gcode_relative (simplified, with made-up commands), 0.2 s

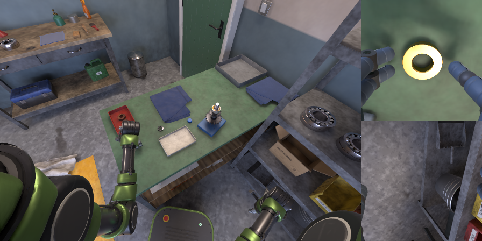R 288 -399 722, 32 -27 -91, 68 -60 42, 126, tips 0 -75 146, 12 74 147, -12 74 147. L 485 346 847, 0 0 -100, 68 73 0, 63, tips 0 41 146, 12 -39 146, -12 -39 146. Base. Camera 104 11 1642, 58 9 -81, 15 -99 0

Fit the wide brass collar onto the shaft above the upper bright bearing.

T2 G91 G1 X0.0 Y-0.5 Z-5.7 A0.0 B0.0 C0.0 S62.2
